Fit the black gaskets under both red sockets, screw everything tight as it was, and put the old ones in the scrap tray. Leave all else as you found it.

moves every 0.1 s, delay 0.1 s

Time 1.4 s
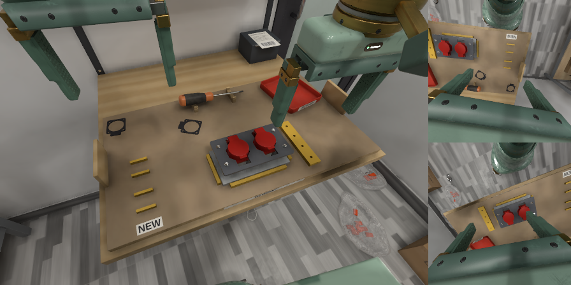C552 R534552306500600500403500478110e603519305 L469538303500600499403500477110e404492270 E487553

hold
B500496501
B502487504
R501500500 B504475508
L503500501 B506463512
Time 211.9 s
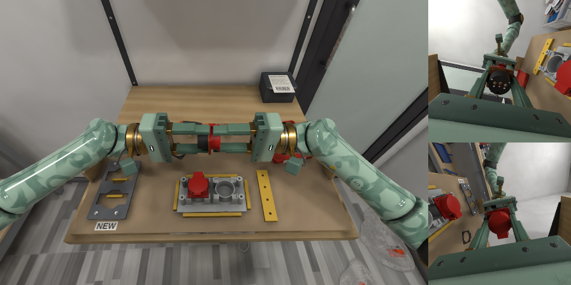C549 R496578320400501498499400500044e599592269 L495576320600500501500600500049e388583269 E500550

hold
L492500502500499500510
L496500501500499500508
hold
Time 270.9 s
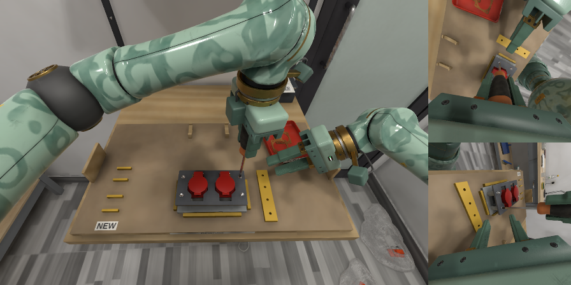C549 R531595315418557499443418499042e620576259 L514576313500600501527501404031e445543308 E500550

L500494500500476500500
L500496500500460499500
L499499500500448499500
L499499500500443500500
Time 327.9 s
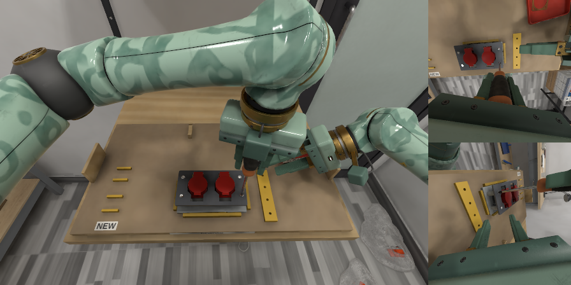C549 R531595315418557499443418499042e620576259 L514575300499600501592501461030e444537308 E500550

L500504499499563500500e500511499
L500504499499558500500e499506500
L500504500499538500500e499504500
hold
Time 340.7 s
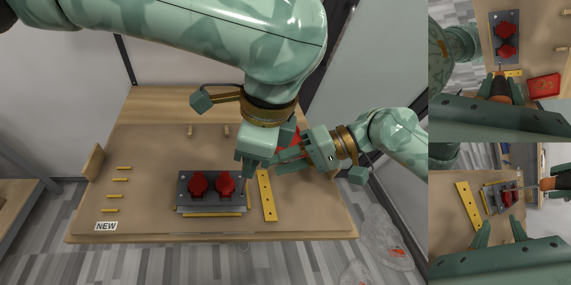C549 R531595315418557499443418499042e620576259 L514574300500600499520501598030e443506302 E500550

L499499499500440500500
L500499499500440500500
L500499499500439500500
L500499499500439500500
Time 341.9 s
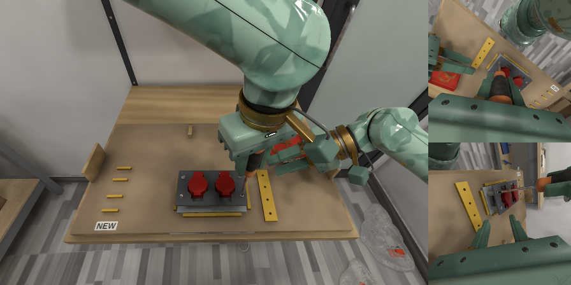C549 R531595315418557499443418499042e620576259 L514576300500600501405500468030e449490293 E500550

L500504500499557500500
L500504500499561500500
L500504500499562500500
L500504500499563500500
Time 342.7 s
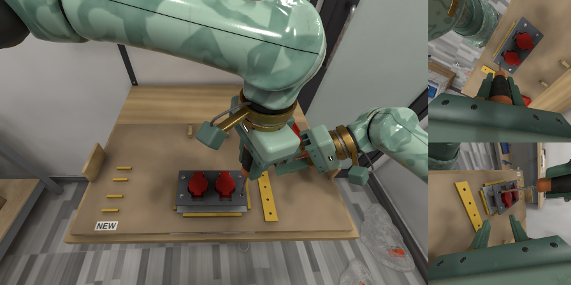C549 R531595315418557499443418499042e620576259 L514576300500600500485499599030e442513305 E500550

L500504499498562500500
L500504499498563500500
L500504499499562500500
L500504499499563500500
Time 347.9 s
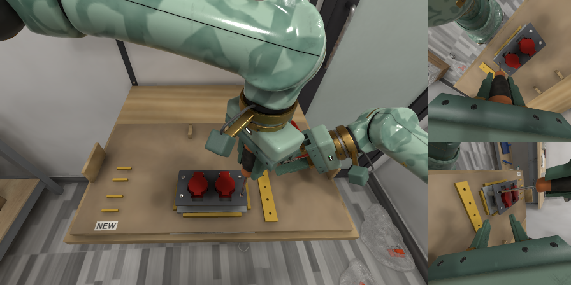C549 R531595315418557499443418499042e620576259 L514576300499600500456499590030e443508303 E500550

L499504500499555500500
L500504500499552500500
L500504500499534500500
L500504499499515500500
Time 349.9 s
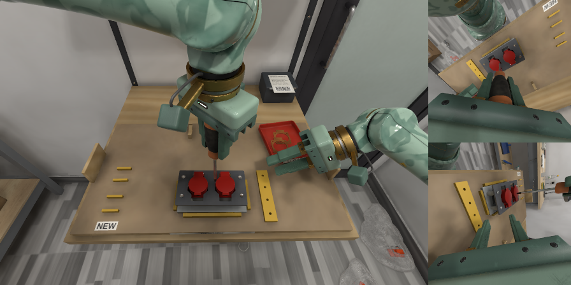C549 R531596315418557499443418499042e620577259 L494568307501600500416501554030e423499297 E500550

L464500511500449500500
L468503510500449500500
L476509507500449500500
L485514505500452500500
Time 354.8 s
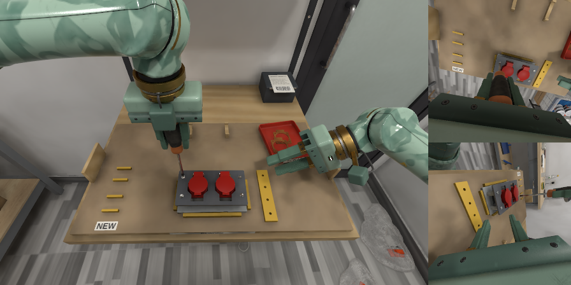C549 R531595315418557499443418499042e620576259 L479574312500600500599500515030e407522301 E500550

L500499500501439500500e501480495
L500499500501440500500
L500499499500440500500
L500499499500439499500
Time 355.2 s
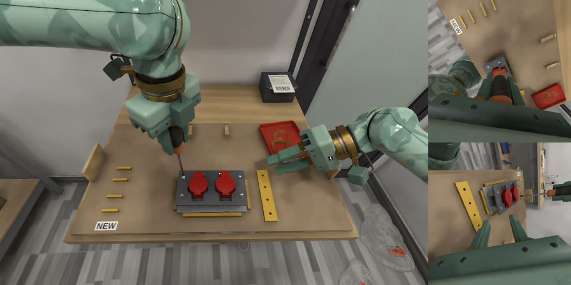C549 R531595315418557499443418499042e620576259 L479574312500600500551500586030e408513299 E500550

L500499499500439499500
L499499499500440500500
L500499500500440500500
L500499500500439500500
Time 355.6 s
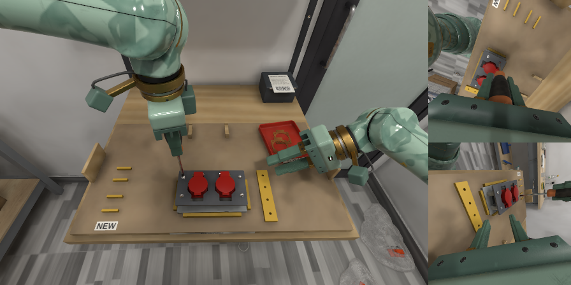C549 R531595315418557499443418499042e620576259 L479574312500600500455500589030e411500294 E500550

L500499499500439499500
L500499499501439499500e513472486
L500499499500439500500e513477488
L500500500500439500500e508488494
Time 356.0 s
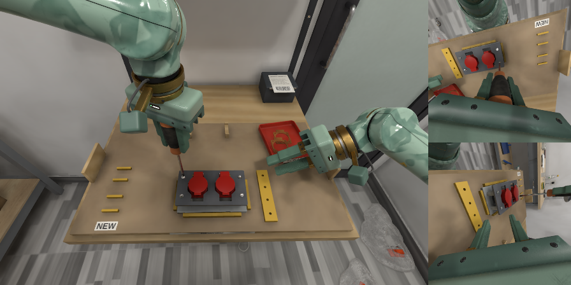C550 R531595315418557499443418499042e620576259 L479574312501600500405501531030e414492291 E500550

L500503500500443500500e502498499
L499505500500464499500e499504503
L499506499500491500500e496510506
L500504499500522500500
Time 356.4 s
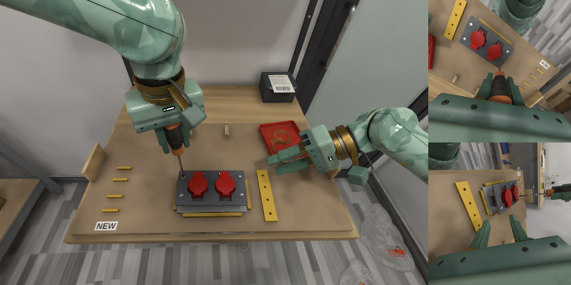C550 R531595315418557499443418499042e620576259 L479575312500600500409500458030e416490290 E500550

L500503499500545500500
L500504500500557500500
L500504500499561500500
L500503500499562500500
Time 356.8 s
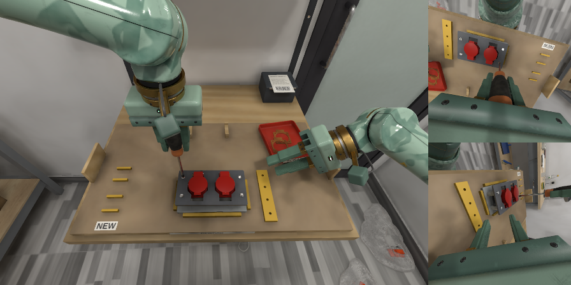C549 R531595315418557499443418499042e620576259 L479575312500600500402500519030e412500295 E500550

L500503500499563500500
L499503499499563499500
L499503499500562499500
L500503499500562500500
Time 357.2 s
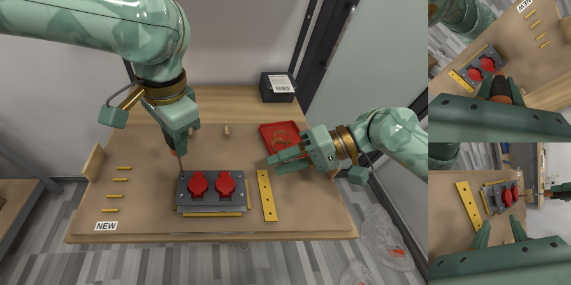C549 R531595315418557499443418499042e620576259 L479575312500600500444500583030e409508297 E500550

L500503500499563500500
L500503500499563500500
L500503500499562500500
L500503499500562500500
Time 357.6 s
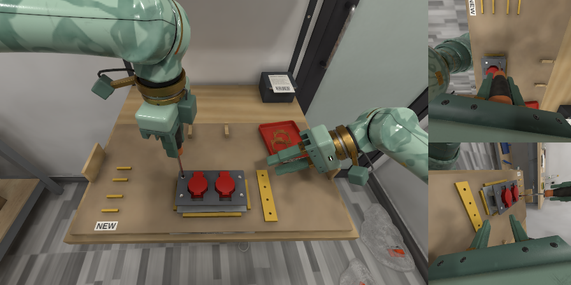C549 R531595315418557499443418499042e620576259 L479575312499600500529501596030e407517300 E500550

L500503499500562500500
L500503500499562500500
L500503500499563500500
L500503499499563500500
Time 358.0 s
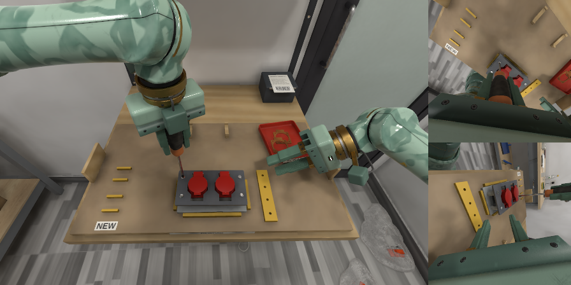C549 R531595315418557499443418499042e620576259 L479575312499600500596501527030e408529302 E500550

L500503499500563499500
L500503500499562499500
L500503500499562500500
L500503500499563500500
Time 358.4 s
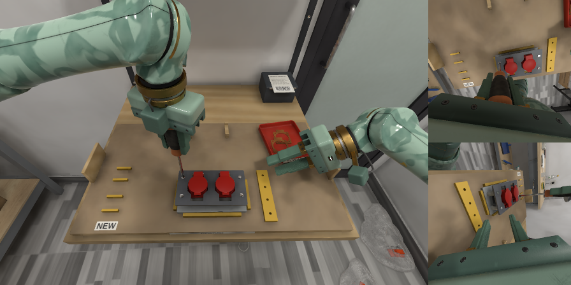C549 R531595315418557499443418499042e620576259 L479575312499600500587501451030e409536303 E500550

L500503499500559499500e501518499
L500503499500538499500
hold
L500503500
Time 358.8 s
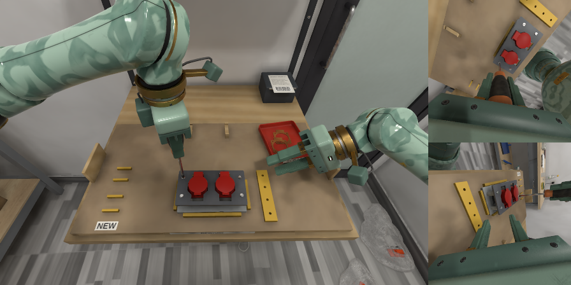C549 R531596315418557499443418499042e620577259 L479576312500600501530501405030e410542304 E500550

hold
L500502500
L500498500500497499500
L500494500500491499500
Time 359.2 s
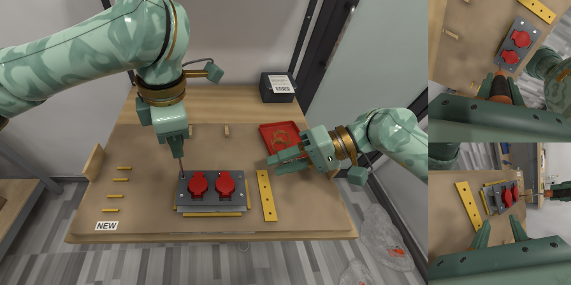C549 R531596315418557499443418499042e620577259 L479576312500600501528501404030e410542304 E500550

L500493500500476500500
L500496499500461500500
L500499499500449500500
L499500500500442500500
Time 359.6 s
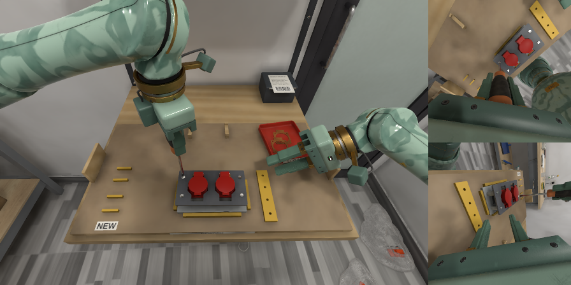C549 R531596315418557499443418499042e619577259 L479574312500600500566500425030e408534303 E500550

L499499500500439500500
L500499500501439499500e496477496
L500499499501440500500
L500499499500439500500
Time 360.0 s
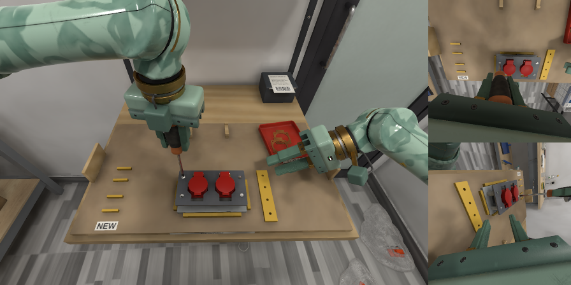C549 R531595315418557499443418499042e620577259 L479574312500600500600500503030e407523301 E500550

L500499500500440499500
L500499499500439499500
L499499499500439500500
L500499499500439500500
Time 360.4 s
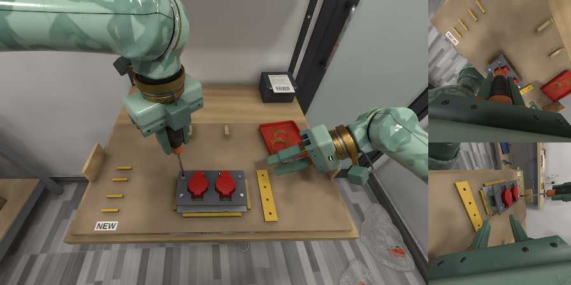C549 R531595315418557499443418499042e620576259 L479574312500600500560500580030e408513299 E500550

L500499499500440500500
L500499499500440500500
L500499500500439500500
L500499500500439499500
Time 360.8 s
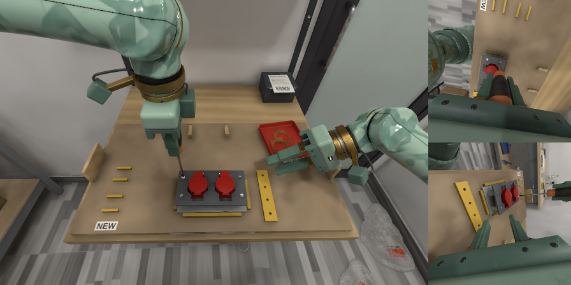C549 R531595315418557499443418499042e620576259 L479574312500600500475500597030e410502295 E500550

L500499499500440499500
L499499499500439500500
L500499500500439500500
L500499500500439500500
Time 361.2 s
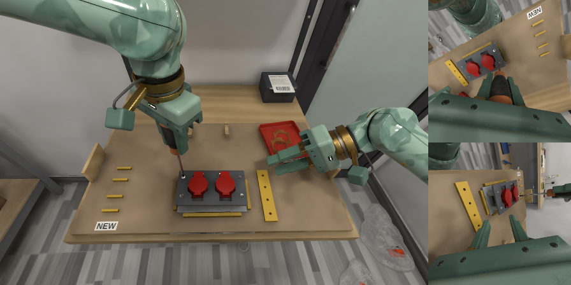C549 R531595315418557499443418499042e620576259 L479574312500600499409500541030e415492291 E500550

L500501499500440500500e507489494
L500502499501443500500e502496498
L499505500501464500500
L500506500500490499500
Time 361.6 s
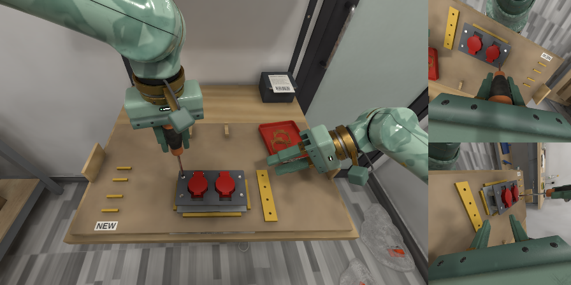C550 R531595315418557499443418499042e620576259 L479575312500600500408500461030e417489289 E500550

L500504499500521500500
L500503499500545500500
L500503500499558500500
L500503500499561500500
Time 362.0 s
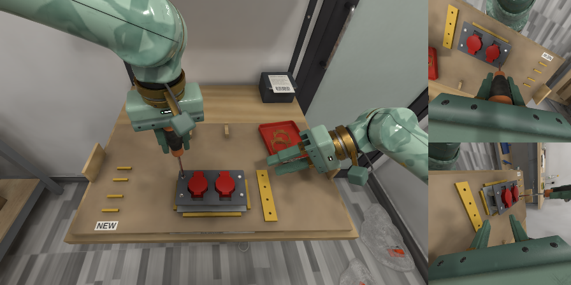C549 R531595315418557499443418499042e620577259 L479576312500600500400500497029e414495293 E500550

L500503499499562500500
L500503499499563500500
L500503499499562500500
L499503499499562500500
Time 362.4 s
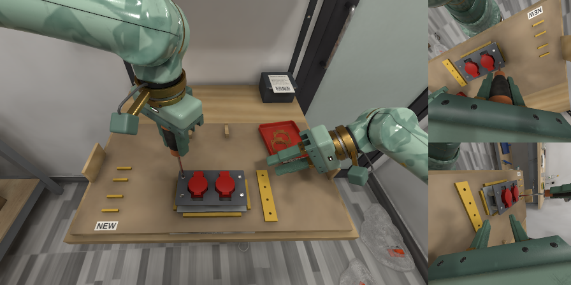C549 R531595315418557499443418499042e620577259 L479576312499600500435499576029e410506297 E500550

L499503499499563500500
L500503499499563500500
L500503499499562500500
L500503499499562500500
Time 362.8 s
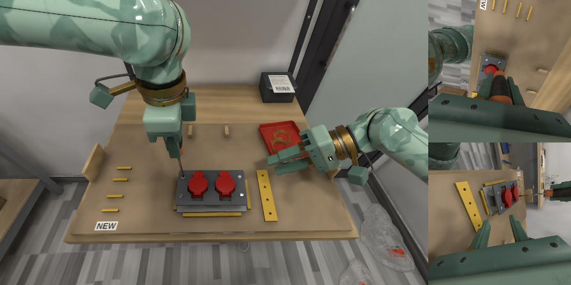C549 R531595315418557499443418499042e620576259 L479576312499600500507500600029e408513299 E500550

L500503499499563500500e498523505
L500503500499563500500
L500503499499562500500
L500503499499562500500
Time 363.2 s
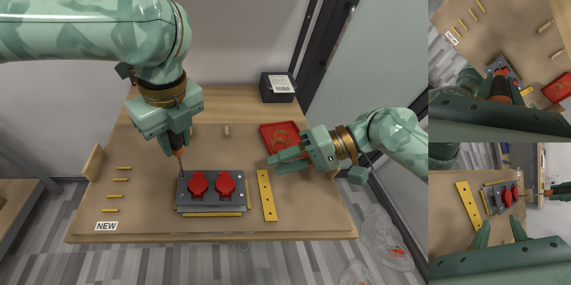C549 R531595315418557499443418499042e620577259 L479576312499600501588500547029e407524302 E500550

L500503499499562500500
L500503499499563500500
L500503499499563500500
L500503500499562500500e504531502
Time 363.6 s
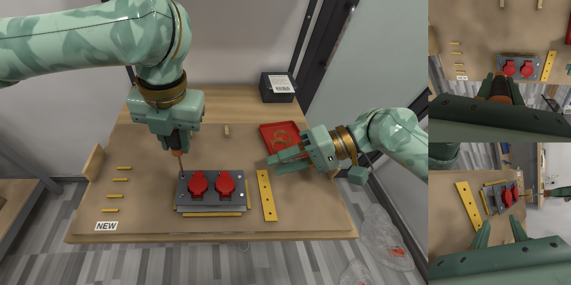C549 R531595315418557499443418499042e620577259 L479576312499600501596501472029e408531303 E500550

L500503500499562500500
L500503500499559499500e502522500
L500503499499538499500
L500503499500515499500
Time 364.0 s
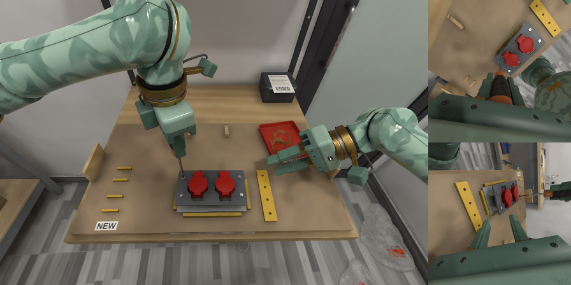C549 R531596315418557499443418499042e620577259 L479576312500600501533501406029e410541304 E500550

hold
hold
L500498500499497500500
L500494500499490500500
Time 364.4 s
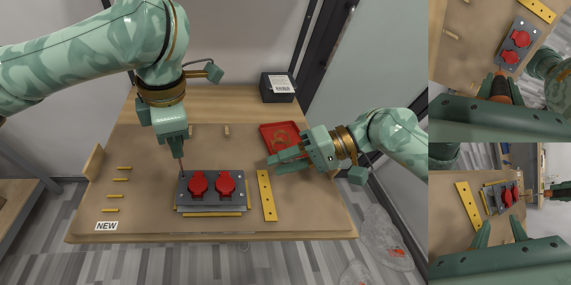C549 R531595315418557499443418499042e620577259 L479576312500600501528501404029e410541304 E500550

L500493500500476499500
L500496499501461499500
L499499499500449500500
L499499500500442500500
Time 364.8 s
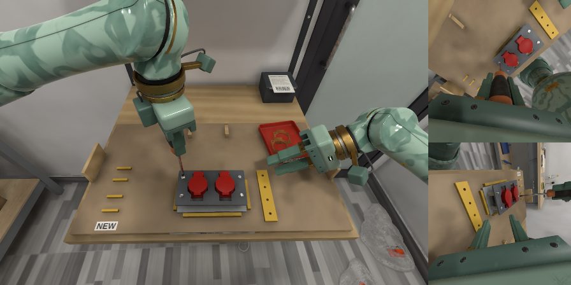C549 R531595315418557499443418499042e620576259 L479574312500600501566500425029e408533303 E500550

L500499500500439500500
L500499499501439499500
L500499499501439499500
L499499500500440500500e501479496
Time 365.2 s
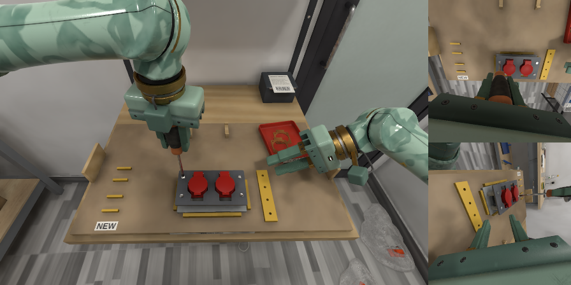C549 R531595315418557499443418499042e620576259 L479574312500600500600500492029e407525302 E500550

L500499500499439500500
L500499500500439500500
L500499499501440500500
L500499499500439500500
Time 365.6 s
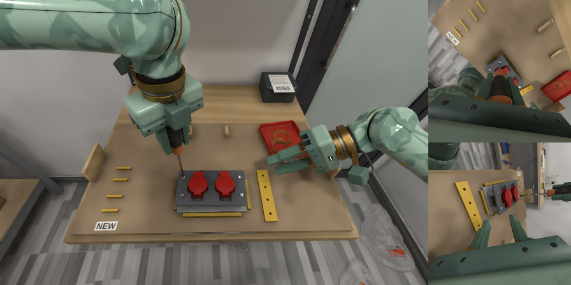C550 R531595315418557499443418499042e620576259 L479574312500600500569501573029e407515299 E500550

L500499499500439499500
L499499500500439499500
L499499499500440500500
L500499499500440500500
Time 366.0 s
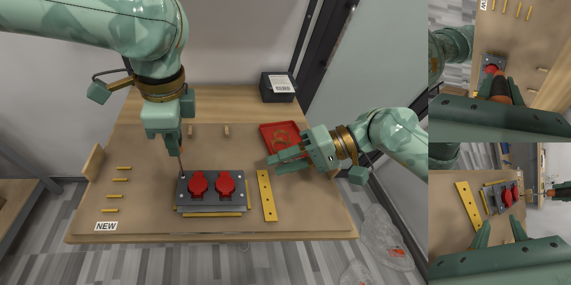C550 R531595315418557499443418499042e620576259 L479574312500600500486500599029e409505296 E500550

L501499499500439500500
L500499500500439500500
L500499500501439500500
L500499499501439499500
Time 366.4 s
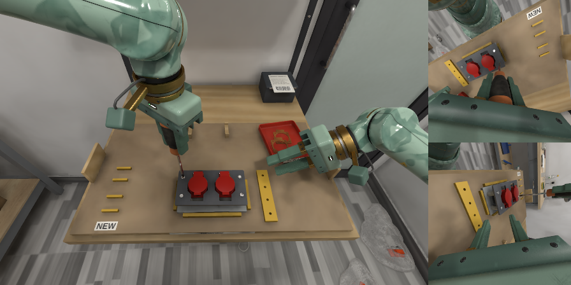C549 R531595315418557499443418499042e620576259 L479574312500600499409500542029e415492291 E500550

L500501499500439499500e505489494
L499502499500444499500e501499500
L499505500500464500500e499505504
L500506500500490500500e497509506
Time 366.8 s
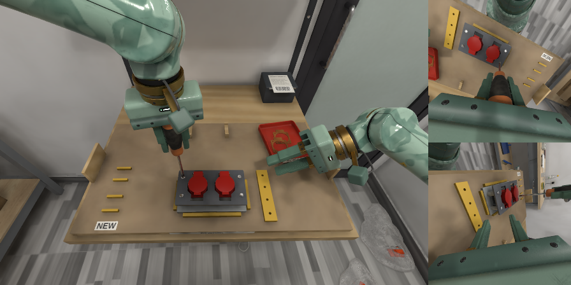C549 R531596315418557499443418499042e619577259 L479575312501600500405501467029e416489289 E500550

L501505500500521500500
L500503499500545500500
L500503500499558500500
L500503500499561500500
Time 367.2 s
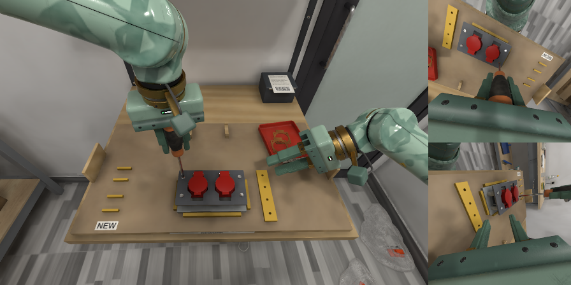C549 R531596315418557499443418499042e619577259 L479576312500600500400500497029e413497293 E500550

L500503499499562499500
L500503499499563499500
L500503499499562500500
L500503499499562500500
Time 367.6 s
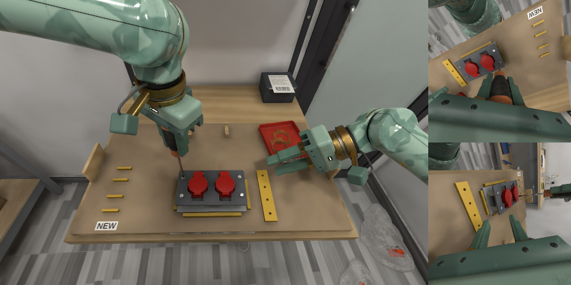C549 R531596315418557499443418499042e620577259 L479576312500600500435500576029e409507297 E500550

L500503499499563500500
L500503499499563499500
L500503499499562500500
L500503499499562500500
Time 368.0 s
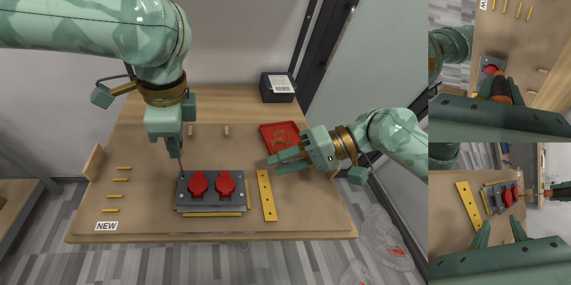C549 R531596315418557499443418499042e620577259 L479576312499600500518500598029e408517300 E500550

L500503499499563500500
L500503500499563500500
L500503499499562500500
L500503499499563500500
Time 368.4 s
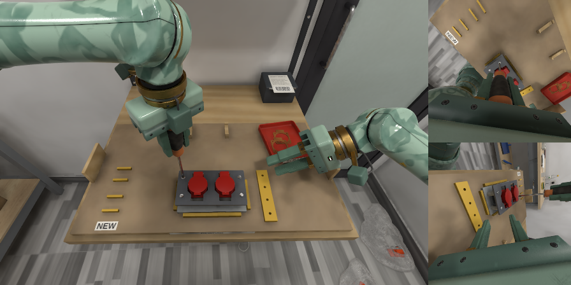C549 R531596315418557499443418499042e620577259 L479576312499600500582500557029e407524302 E500550

L500503499499563500500
L500503499499563500500
L500503500499563500500
L500503500499563499500
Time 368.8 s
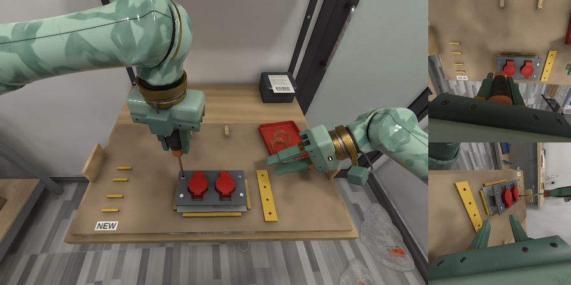C549 R531596315418557499443418499042e620577259 L479576312499600501596501472029e408533303 E500550

L500503500499563499500
L500503499499558499500
L500503499500537500500
L500503499500515500500
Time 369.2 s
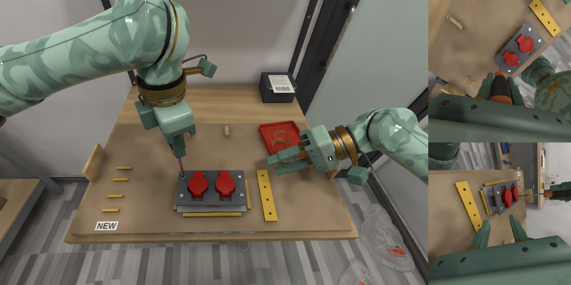C549 R531596315418557499443418499042e620577259 L479576312500600500540501408029e410542303 E500550

hold
L500503500
L500502500
L500498500500497499500
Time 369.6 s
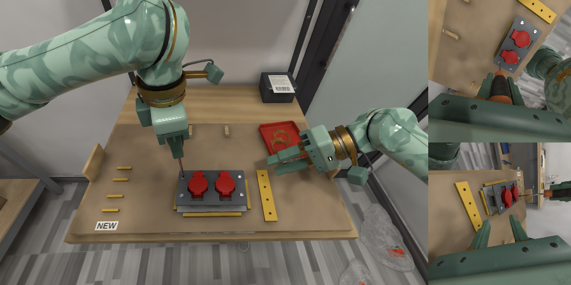C549 R531596315418557499443418499042e620577259 L479576312500600501528501404029e410543304 E500550

L500494500500491499500
L500493500500476500500
L500496499500460500500
L500499499500448500500
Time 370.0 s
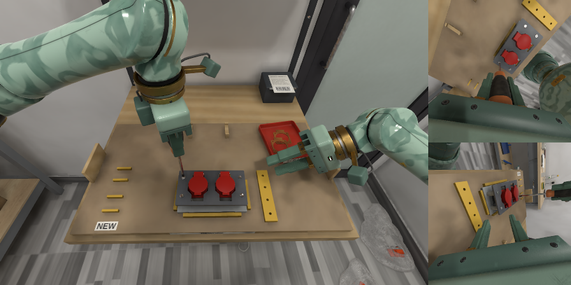C549 R531596315418557499443418499042e620577259 L479574312500600500551500414029e409538303 E500550

L499500500500443499500
L499499500500440499500
L500499499501439500500
L500499499500439500500
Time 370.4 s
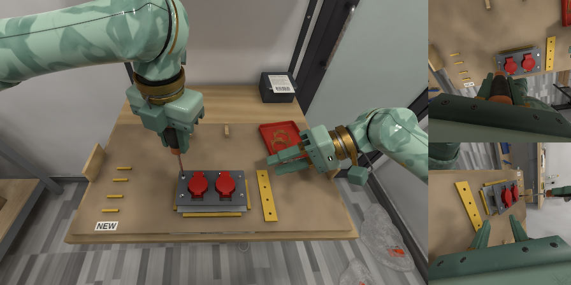C549 R531596315418557499443418499042e620577259 L479575312500600500595500470029e407530302 E500550

L500499500500440500500
L500499500500439500500
L500499499500439500500
L500499499500440499500
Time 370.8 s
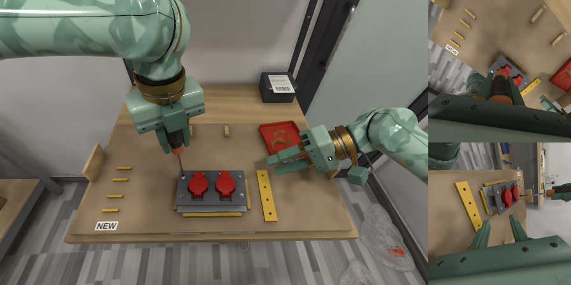C549 R531596315418557499443418499042e620577259 L479575312500600500576500565029e407516300 E500550

L500499499500439500500
L499499499500439500500
L500499499500439500500
L500499499500439500500
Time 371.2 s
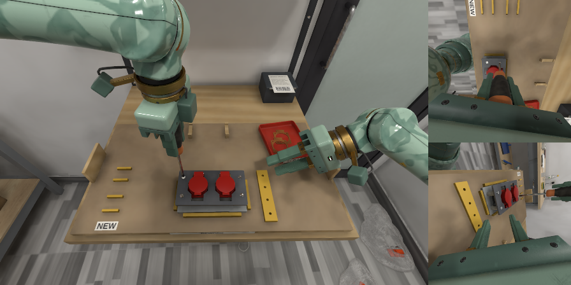C549 R531596315418557499443418499042e619577259 L479575312500600499498501600029e409506297 E500550

L500499500500439500500
L500499500501439500500
L500499500501439499500
L500499499500440499500
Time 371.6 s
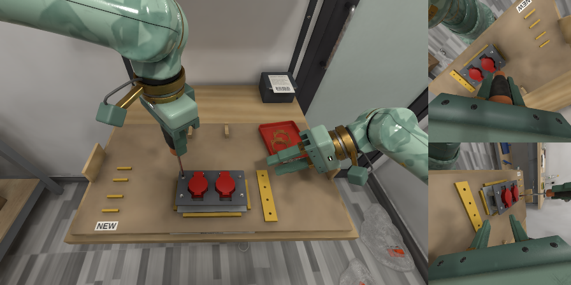C549 R531596315418557499443418499042e620577259 L479575312500600500428500569029e412498294 E500550

L499499499500439499500
L499500500500439500500e509486492
L500502500500443500500e504496498
L500505499500464500500
